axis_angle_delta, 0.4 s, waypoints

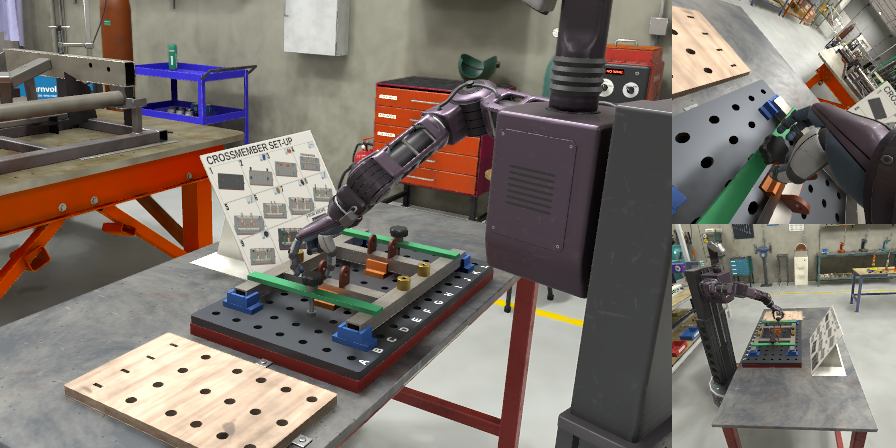R 490 56 107, 0 -1 -100, 90 43 0, 43, tips 6 12 104, 22 67 105, 4 68 106, -8 34 50, -18 34 45. Base. Camera -428 854 588, 70 -65 -31, -67 -74 3

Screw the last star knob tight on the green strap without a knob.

position: -1.5 -0.8 7.6; gripper: 4.8; thumb: 0.6 -0.3 0.1; index: -0.2 0.2 0.0; middle: 0.1 0.2 0.0; ring: 0.0 0.1 0.4; little: 0.0 -0.2 0.4
base: 0.0 0.0 0.0
